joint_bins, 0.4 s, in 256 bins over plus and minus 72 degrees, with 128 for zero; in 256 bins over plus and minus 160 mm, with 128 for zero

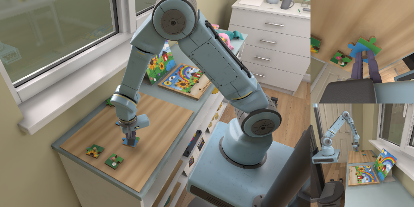R joints -29 37 -8 123 8 24 39, 449 164 862, 0 0 -100, -57 -82 0, 11. Torso joints 530. Base. Camera 72 604 1504, 40 -67 -63, -86 -51 0

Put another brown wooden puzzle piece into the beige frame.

153 120 134 140 118 123 101 25 128 128 128 128
